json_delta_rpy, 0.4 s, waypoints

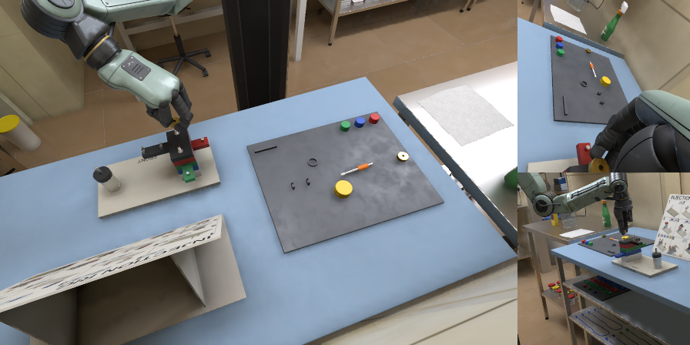R 570 -41 163, 0 1 -100, 15 99 1, 16, tips 19 37 149, 31 72 150, 8 73 150, -14 52 67. Base. Camera 936 246 600, -51 -14 -85, -20 98 -4

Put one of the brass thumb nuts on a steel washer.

{"arm": {"position": {"x": -1.5, "y": -8.1, "z": -2.1}, "rotation": {"roll": -0.4, "pitch": 0.3, "yaw": 0.3}, "grip": 0.01, "thumb": {"thumb_x": 1.2, "thumb_y": 11.8, "thumb_z": -2.8}, "index": {"index_x": -1.1, "index_y": -5.9, "index_z": -1.9}, "middle": {"middle_x": 0.7, "middle_y": -4.0, "middle_z": -1.3}, "ring": {"ring_x": 0.0, "ring_y": 0.1, "ring_z": 0.0}}, "base": {"forward": 0.2, "left": 0.0, "turn_left": 0.0}}
